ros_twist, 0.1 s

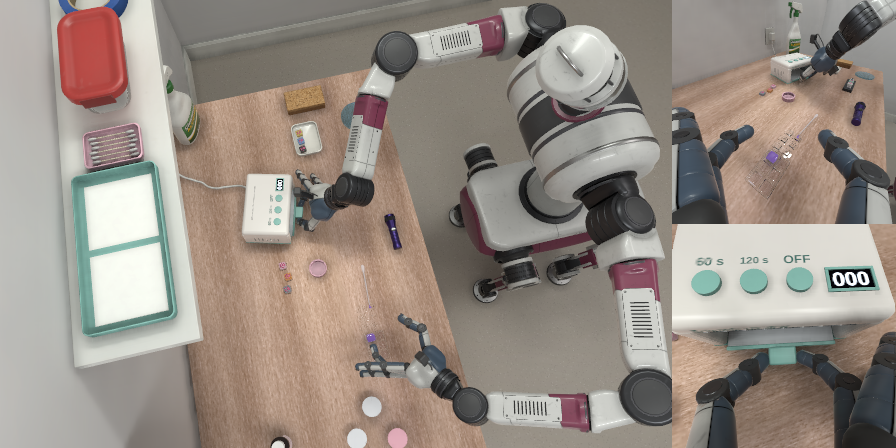R 788 -44 20, 55 -21 -81, -26 -96 7, 29, tips 0 -26 145, 23 102 130, 0 21 146, -23 102 130. L 658 337 123, 51 -79 -34, -85 -53 -2, 74, tips 0 49 145, 23 -100 132, 0 -43 147, -23 -100 132. Camera 793 472 1360, -6 -32 -94, -97 23 -2

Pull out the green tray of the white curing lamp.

right_twist: {linear: {x: 0.000, y: 0.000, z: 0.000}, angular: {x: 0.00, y: 0.00, z: -0.04}}
right_gripper: {position: 0.013}
right_thumb: {thumb_x: 0.000, thumb_y: 0.010, thumb_z: -0.005}
right_index: {index_x: 0.000, index_y: -0.015, index_z: 0.015}
right_middle: {middle_x: 0.000, middle_y: -0.019, middle_z: -0.008}
right_ring: {ring_x: 0.000, ring_y: -0.015, ring_z: 0.015}
left_twist: {linear: {x: 0.034, y: 0.043, z: -0.069}, angular: {x: 0.52, y: 0.06, z: -0.46}}
left_gripper: {position: 0.065}
left_thumb: {thumb_x: 0.000, thumb_y: -0.014, thumb_z: 0.000}
left_index: {index_x: 0.000, index_y: 0.000, index_z: 0.000}
left_middle: {middle_x: 0.000, middle_y: -0.014, middle_z: 0.000}
left_ring: {ring_x: 0.000, ring_y: 0.000, ring_z: 0.000}
